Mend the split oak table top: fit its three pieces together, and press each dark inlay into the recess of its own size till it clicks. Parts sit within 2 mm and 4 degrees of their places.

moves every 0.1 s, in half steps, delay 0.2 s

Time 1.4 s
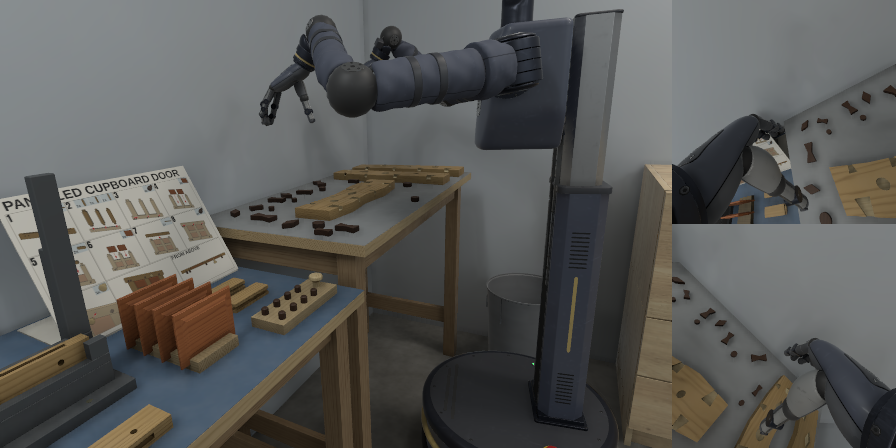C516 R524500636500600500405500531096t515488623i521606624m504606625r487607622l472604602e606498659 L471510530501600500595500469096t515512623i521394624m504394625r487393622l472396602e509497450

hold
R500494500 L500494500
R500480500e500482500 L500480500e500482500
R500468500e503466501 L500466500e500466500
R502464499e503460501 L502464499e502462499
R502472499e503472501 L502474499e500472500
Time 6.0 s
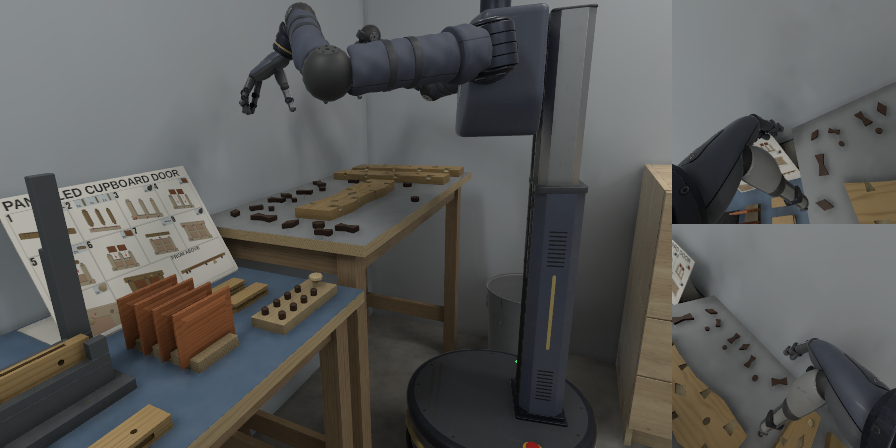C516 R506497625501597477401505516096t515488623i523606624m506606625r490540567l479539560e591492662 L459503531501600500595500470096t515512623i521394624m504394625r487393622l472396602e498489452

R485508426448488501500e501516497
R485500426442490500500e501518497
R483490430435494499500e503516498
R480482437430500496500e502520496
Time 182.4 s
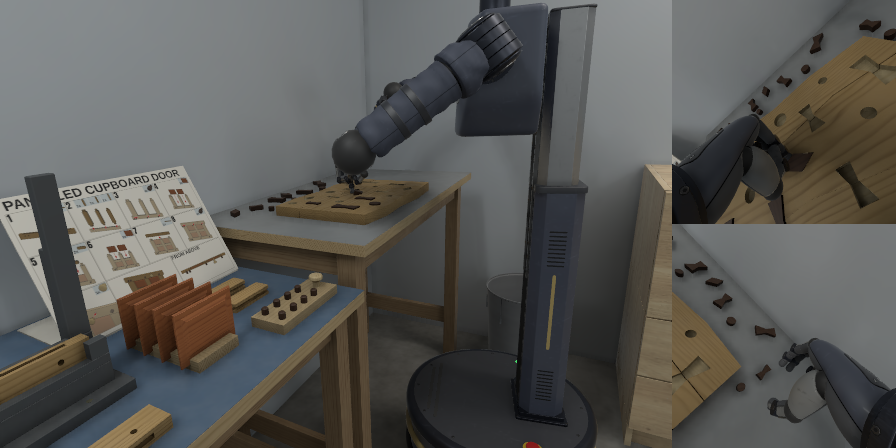C516 R527543651500600500404500530050t515514624i523580625m506579625r490540566l479539560e628482663 L510566568500600500583500445000t521456580i517452625m506456575r490460566l477462560e510528476

hold
L503502498
hold
hold
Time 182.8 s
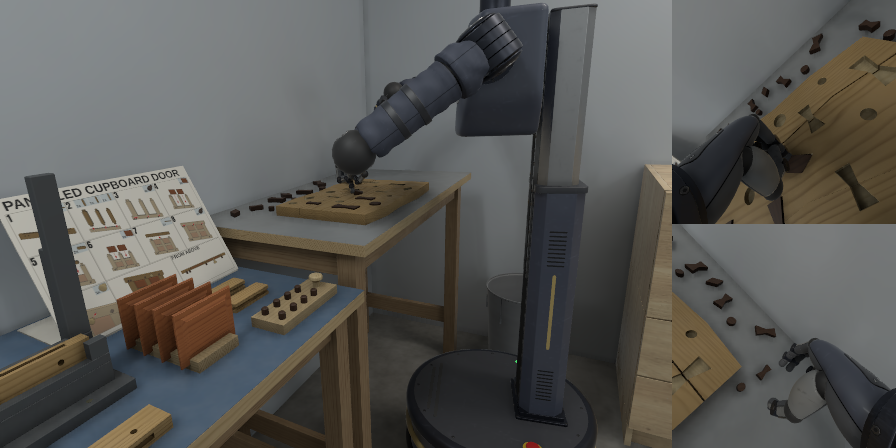C516 R527543651500600500404500530050t515514624i523580625m506579625r490540566l479539560e628482663 L511566569500600500583500445000t521456580i517452625m506456575r490460566l477462560e510528477

L497498499
L491494501
L493484500
L501476497e492486503
L516480492i500499500e495492503
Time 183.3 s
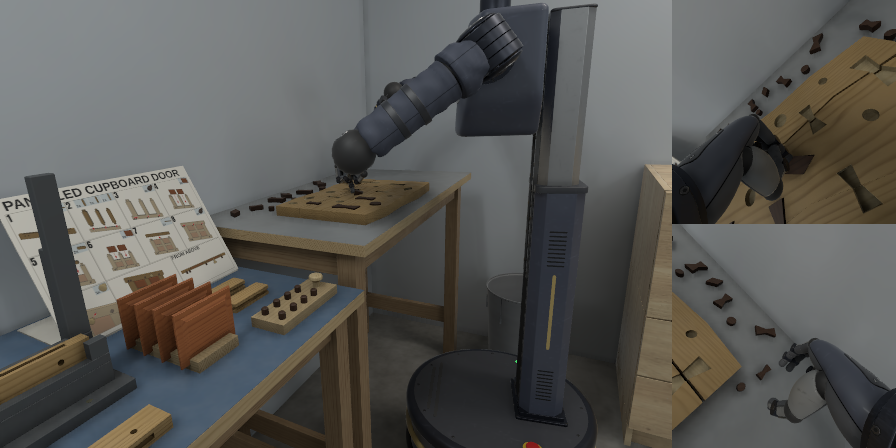C516 R527543650500600500404500530050t515514624i523580625m506579625r490540566l479539560e628482663 L510566569500600500583500444000t521456580i518455624m506456575r490460566l477462560e509528477

L528492491e501502502
L523504495
L512510500
L504510499i499496501
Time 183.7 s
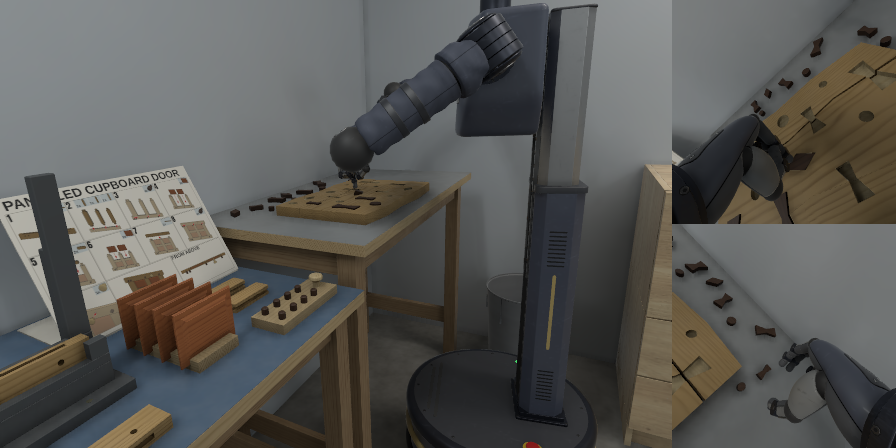C516 R527543650500600500404500530050t515514624i523580625m506579625r490540566l479539560e628482663 L513562567500600500583500445000t521456580i518455623m506456575r490460566l477462560e509526477

L500508500
Li500498501
L499502498
hold
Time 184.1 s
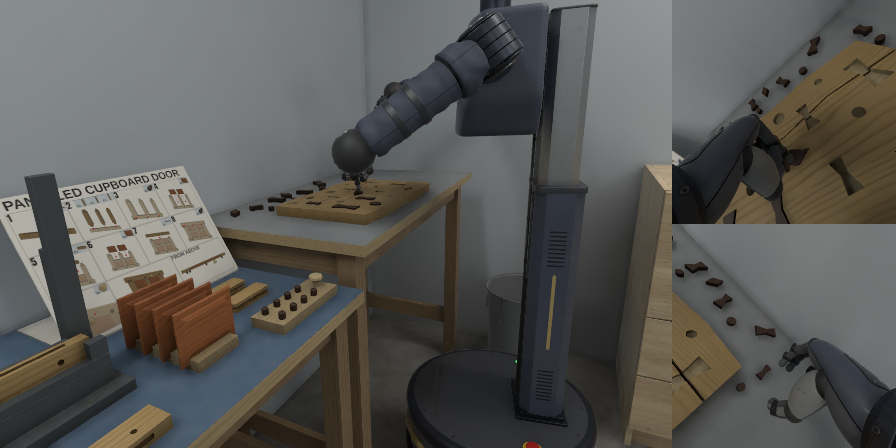C516 R527543650500600500404500530050t515514624i523580625m506579625r490540566l479539560e628482663 L514564567500600500583500445000t521456580i518455623m506456575r490460566l477462560e509527477

Li499497501
Li499496501
L496502501
L492502498
L490502499
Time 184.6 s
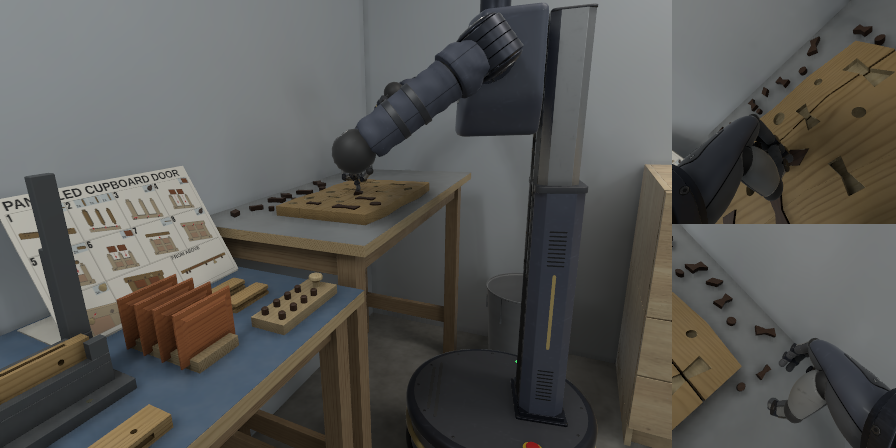C516 R528543650500600500404500530050t515514624i523580625m506579625r490540566l479539560e628482663 L514564567500600500583500444000t521456580i518455624m506456575r490460566l477462560e509527477

L488502500i499493502
L490502499i498492503
Li498490503
Li498493502
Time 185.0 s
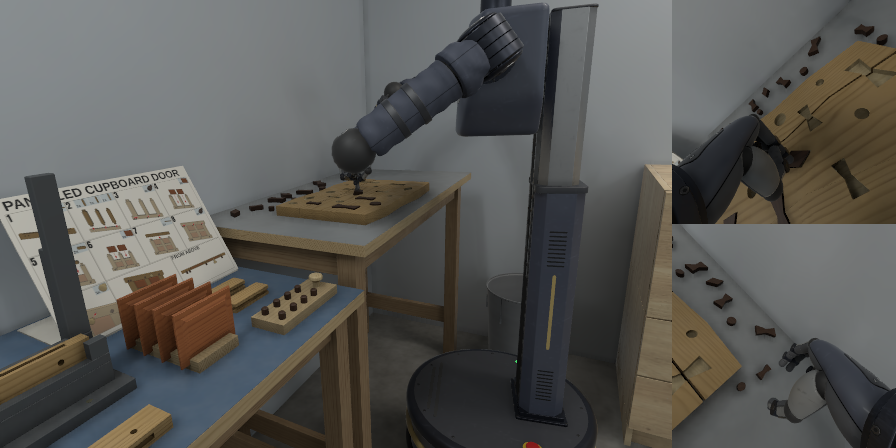C516 R528543650500600500404500530050t515514624i523580625m506579625r490540566l479539560e628482663 L513564567500600500583500444000t521457580i518457623m506456575r490460566l477462560e509527477

Li498490503
hold
Li498489504
L493502497i498488504
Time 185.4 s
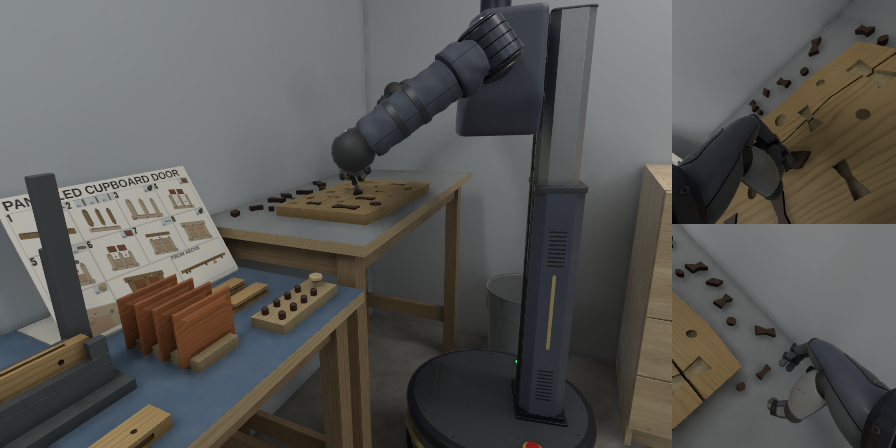C516 R528543650500600500404500530050t515514624i523580625m506579625r490540566l479539560e628482663 L513564568500600500583500444000t521456580i518456623m506456575r490460566l477462560e509527476

L490502499i498489504
hold
Li498490503
hold
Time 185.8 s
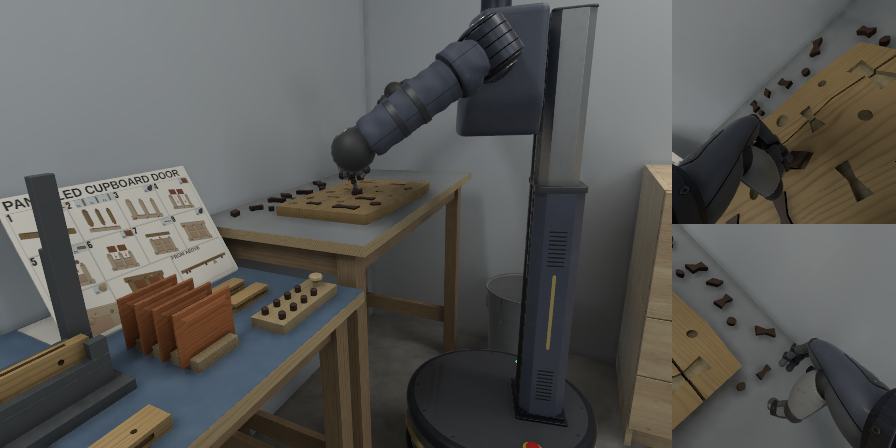C516 R528543650500600500404500530050t515514624i523580625m506579625r490540566l479539560e628482663 L512563567500600501583500444000t521456580i517454624m506456575r490460566l477462560e509527476

hold
hold
hold
hold
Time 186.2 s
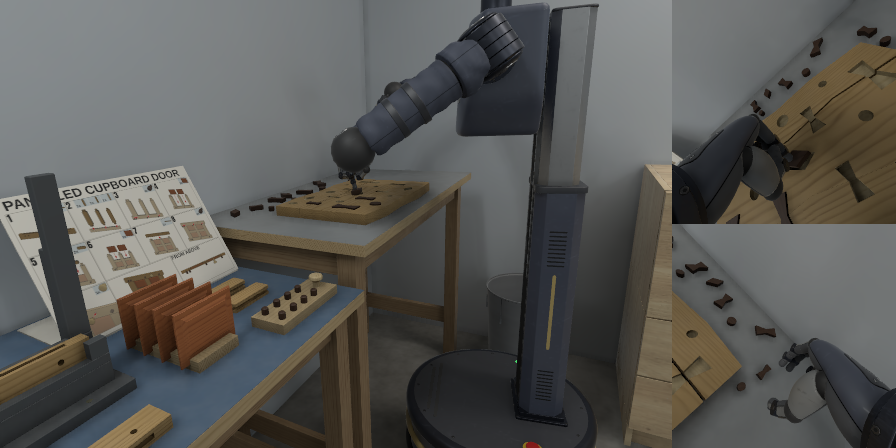C516 R528543650500600500404500530050t515514624i523580625m506579625r490540566l479539560e628482663 L512563567500600501583501444000t521456580i517453624m506456575r490460566l477462560e509527476

Li499493502
hold
hold
L499504498
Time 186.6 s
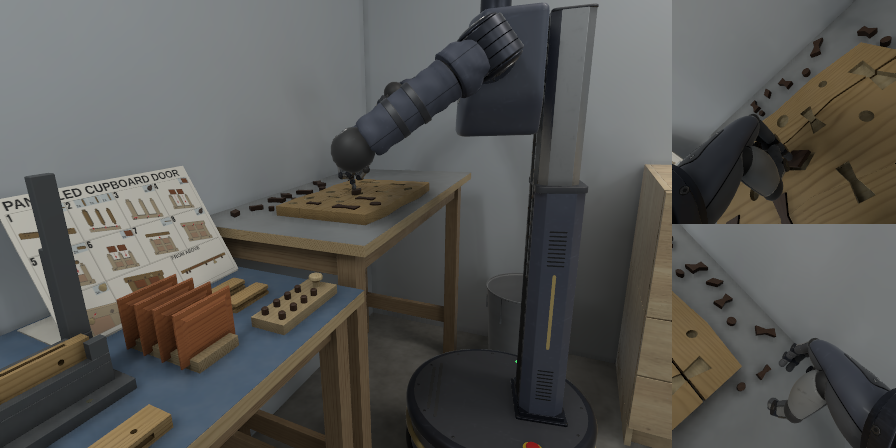C516 R528543650500600500404500530050t515514624i523580625m506579625r490540566l479539560e628482663 L512563568500600501583501444000t521456580i517451625m506456575r490460566l477462560e509527476

L502502499
L500500500i499495501
L501496502i499496501
L501488502i499496501
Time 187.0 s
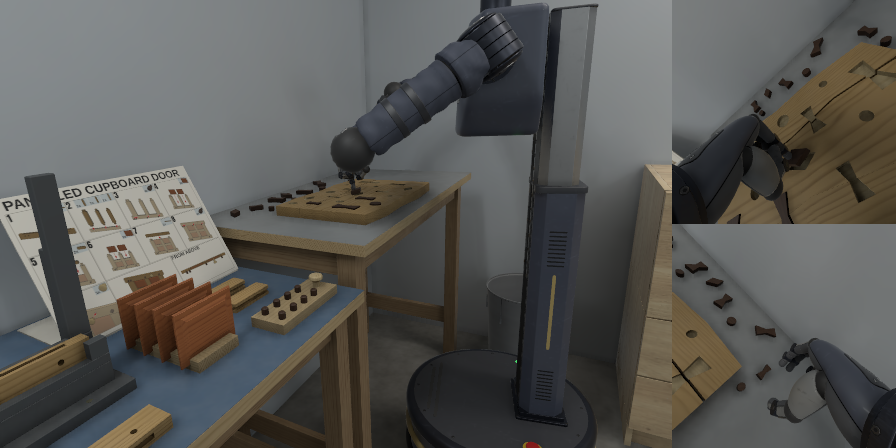C516 R527543650500600500404500530050t515514624i523580625m506579625r490540566l479539560e628482663 L512562567500600500583500445000t521456580i517448626m506456575r490460566l477462560e509526476

L503478501i500502500
L508476502503500505500i501507498
L511480502505502508500i501507498
L508488502
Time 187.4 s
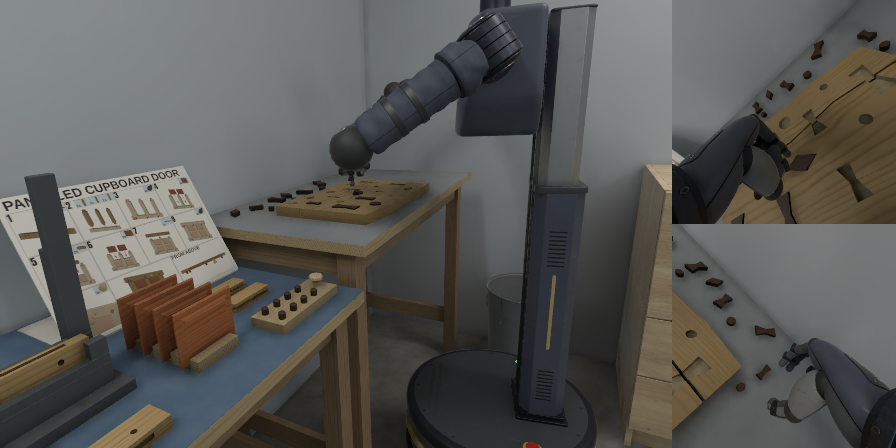C516 R527543650500600500404500530050t515514624i523580625m506579625r490540566l479539560e628482663 L512559568499600500583501445000t521456580i516446626m506456575r490460566l477462560e508526477

L503496501501500502500
L500500500
hold
hold
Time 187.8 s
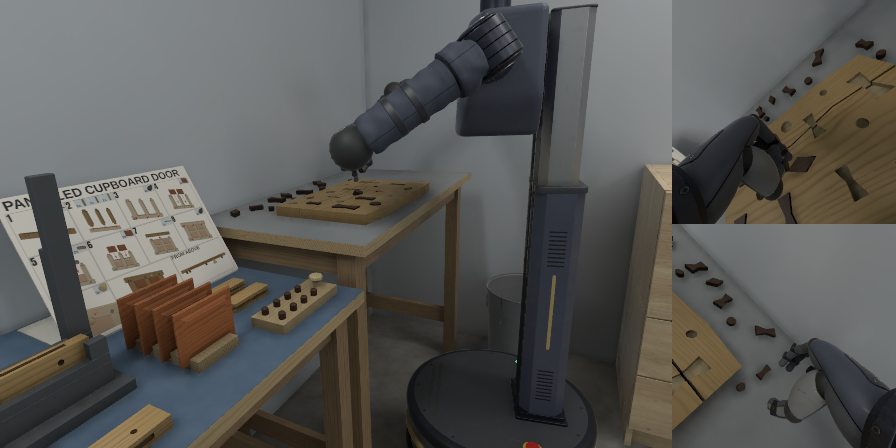C516 R527543650500600500404500530050t515514624i523580625m506579625r490540566l479539560e628482663 L514557568496600503583505444000t521456580i517452625m506456575r490460566l477462560e508526478

hold
L501510497499500498500
L501518494497498495500
L501522494497498495500
L501522494497498495500e501502494
L502518496
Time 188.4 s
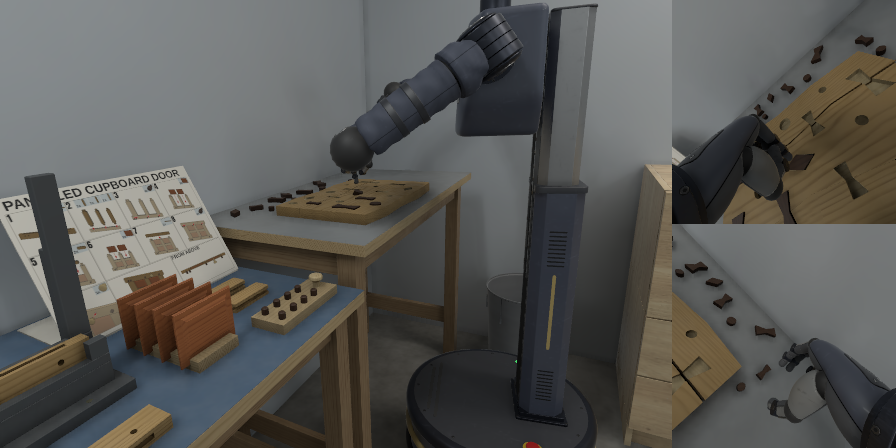C516 R527543650500600500404500530050t515514624i523580625m506579625r490540566l479539560e628482663 L514559567498600501583503444000t521456580i517452625m506456575r490460566l477462560e509526477

L500514500
L500512500
L499508498
L496506498
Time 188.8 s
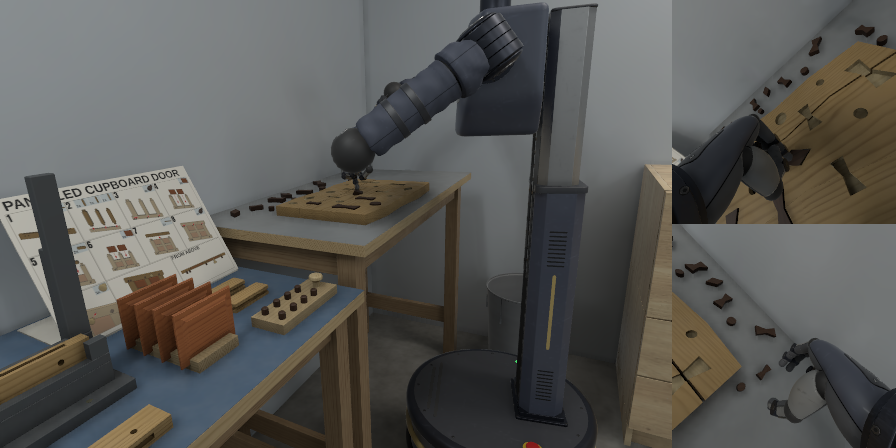C516 R527543650500600500404500530050t515514624i523580625m506579625r490540566l479539560e628482663 L514563567500600500584500445000t521456580i517452625m506456575r490460566l477462560e509527477

L492504496
L489504495
L487502494
L487500494i499495502
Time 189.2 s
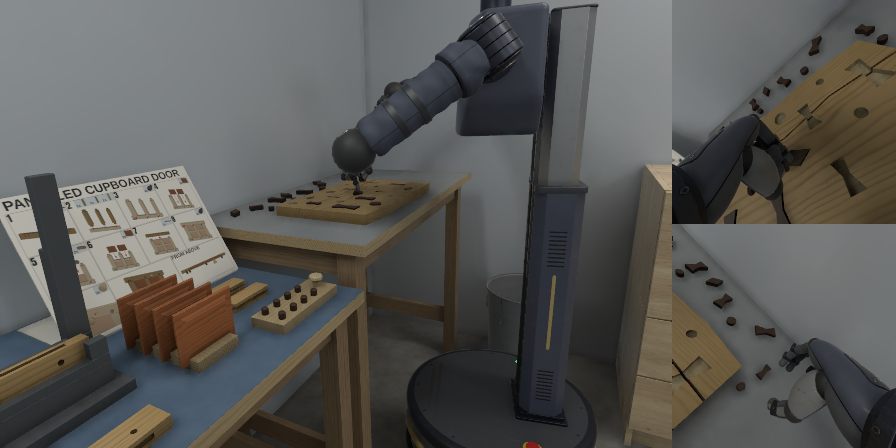C516 R528543651500600500404500530050t515514624i523580625m506579625r490540566l479539560e628482663 L514564567500600500584500445000t521456580i518455623m506456575r490460566l477462560e509527476

L487500494i499494502
L486502493i499493502
L486504493
L487504494
